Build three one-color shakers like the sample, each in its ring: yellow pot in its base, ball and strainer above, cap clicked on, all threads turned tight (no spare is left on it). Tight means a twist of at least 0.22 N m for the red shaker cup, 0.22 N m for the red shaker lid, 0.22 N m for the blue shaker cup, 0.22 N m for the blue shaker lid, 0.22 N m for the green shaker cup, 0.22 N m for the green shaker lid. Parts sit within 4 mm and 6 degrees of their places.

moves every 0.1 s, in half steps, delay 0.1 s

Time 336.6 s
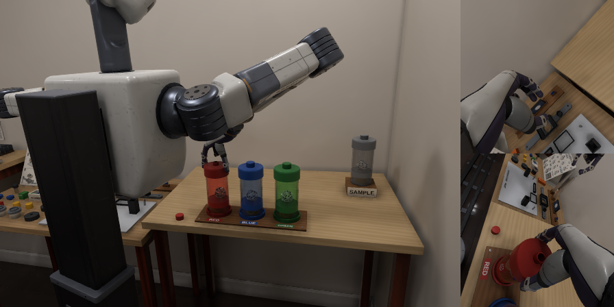C518 R483598517500600500421500562082t515499626i524597627m506596625r490543556l478541551e557506460 L399577581501600501452501412031t515476624i524430625m506430625r490460566l478461560e314534518

R499512498498554501500e542596476
R502512499500560500500e539610479
R502512499500570500500e517590500
R500512500499588498500e496572529
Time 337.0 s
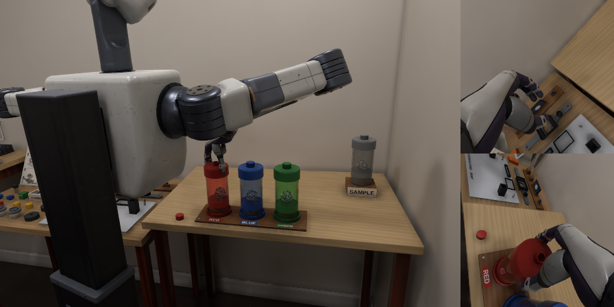C518 R483599517500600500450500586082t515499626i524596627m506596625r490543556l478541551e562518457 L399577581500600501452501412031t515476624i524430625m506430625r490460566l478461560e314534518

R499518503500594500500e482562549
R498534501500574500500e475556554
R500546500498564501500t501532500m500483499e468554557 Le499498498
R502544499496584501500e450558574
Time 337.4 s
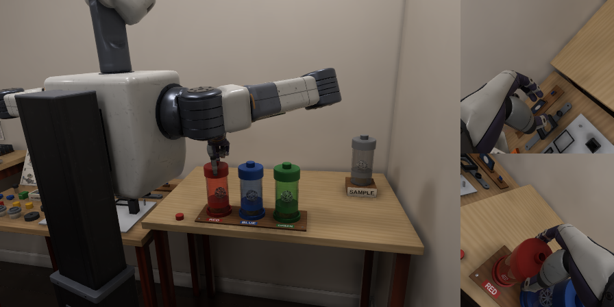C518 R483600518500600501502499600083t514499625i524597627m506596625r490543556l478541551e559529464 L399577581501600501452501412031t515476624i524430625m506430625r490460566l478461560e314534518

R502536499496608501500e430568588
R500532500494620500500e416554595
R500532500494622500500e404520593
R502532499494622500500e411484582
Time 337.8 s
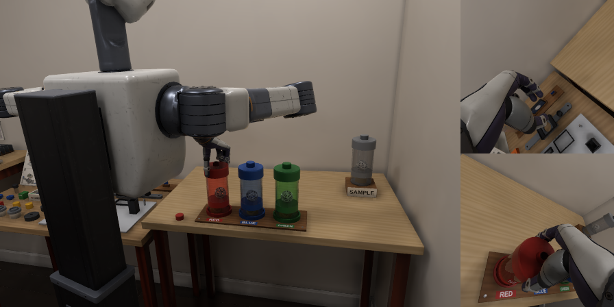C518 R483601518499600502568499573083t511499625i525598626m506596625r490543556l478541551e548538479 L399578581501600501452501412031t515476624i524430625m506430625r490460566l478461560e314533518

R502528499496604500500e427472561
R501526497496564500500e455488534
R501526497e481502513
hold
